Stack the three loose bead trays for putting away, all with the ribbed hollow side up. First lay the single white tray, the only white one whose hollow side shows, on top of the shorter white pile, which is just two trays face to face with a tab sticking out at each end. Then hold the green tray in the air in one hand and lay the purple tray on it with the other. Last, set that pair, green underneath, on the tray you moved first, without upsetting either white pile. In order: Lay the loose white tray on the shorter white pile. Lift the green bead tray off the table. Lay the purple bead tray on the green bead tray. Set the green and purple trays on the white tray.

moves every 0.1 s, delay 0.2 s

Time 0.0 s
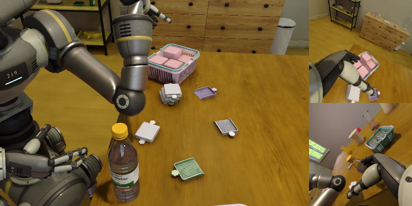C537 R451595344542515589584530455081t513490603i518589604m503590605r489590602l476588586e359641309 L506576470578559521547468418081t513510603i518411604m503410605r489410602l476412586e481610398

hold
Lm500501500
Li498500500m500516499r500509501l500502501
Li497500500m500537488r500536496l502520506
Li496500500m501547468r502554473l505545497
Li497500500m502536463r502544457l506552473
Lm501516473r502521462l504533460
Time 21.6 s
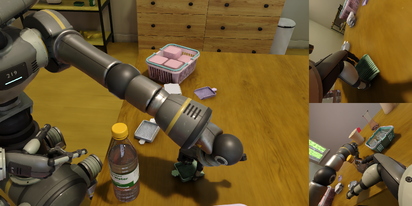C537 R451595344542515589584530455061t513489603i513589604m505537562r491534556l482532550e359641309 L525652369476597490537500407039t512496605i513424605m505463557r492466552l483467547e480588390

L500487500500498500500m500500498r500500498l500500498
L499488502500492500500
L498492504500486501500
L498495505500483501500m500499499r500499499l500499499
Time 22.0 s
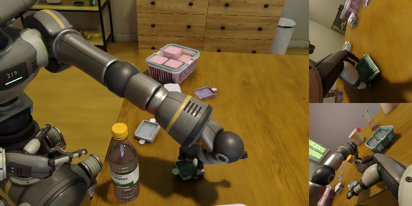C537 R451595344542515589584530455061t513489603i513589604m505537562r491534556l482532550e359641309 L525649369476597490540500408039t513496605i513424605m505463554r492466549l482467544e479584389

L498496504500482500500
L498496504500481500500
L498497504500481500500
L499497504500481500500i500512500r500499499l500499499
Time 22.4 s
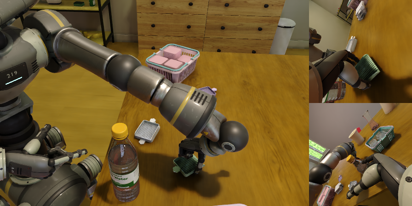C537 R451595344542515589584530455061t513489603i513589604m505537562r491534556l482532550e359641309 L524646370480597484562500422040t513496605i513424605m505463553r492466548l482466543e481580391

L498497504500481500500
L497497504500482500500
L497498504500482500500
L498498504500481500500
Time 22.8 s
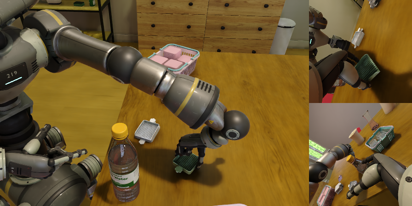C537 R451595344542515589584530455061t513489603i513589604m505537562r491534556l482532550e359641309 L524645372485597479582500443040t513496605i512424605m505462553r492465547l482465542e481574392

L498498504500481500500
L498498504500482500500
L498498504500482500500
L498499504500481500500
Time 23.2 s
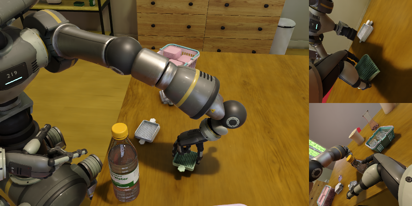C537 R451595344542515589584530455061t513489603i513589604m505537562r491534556l482532550e359641309 L523644374492597475595500469040t513496605i512424605m505462553r492465547l482465542e481568393

L498499504500481500500
L497499504500482500500e499485504
L497498504500482500500
L497498504500481500500
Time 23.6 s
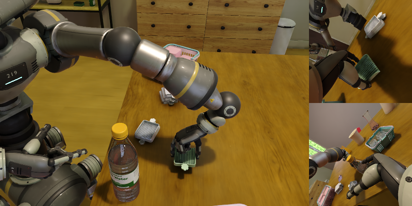C537 R451595344542515589584530455061t513489603i513589604m505537562r491534556l482532550e359641309 L522644376500597474600500500040t513496605i512424605m505462553r492465547l482465542e480562394

L497499504500481500500
L498499504500482500500
L498499504500482500500
L497499504500482500500
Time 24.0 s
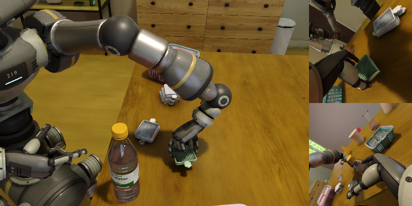C537 R451595344542515589584530455061t513489603i513589604m505537562r491534556l482532550e359641309 L521643378508597475596500529040t513496605i512424605m505462553r492465547l482465542e478556395

L497500504500482500500
L498500504500481500500
L498500503500481500500
L497500503500482500500
